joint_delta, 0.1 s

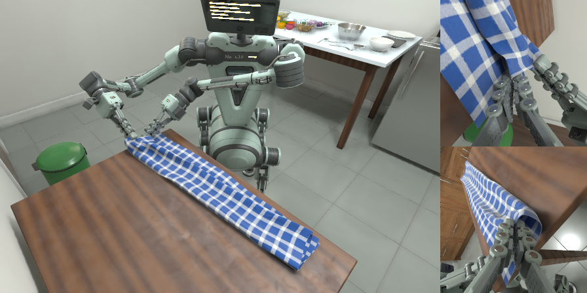R joints -17 54 43 114 -75 79 -150, 471 -384 812, 57 63 -53, -11 -58 -81, 2. L joints 101 -11 -105 105 -149 58 4, 433 -340 789, 54 -67 -51, 32 -40 86, 2. Torso joints 206. Camera 1164 -86 1339, -77 1 -63, -1 100 2

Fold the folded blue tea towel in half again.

R497500505504492496516498 L512538494508519404442499
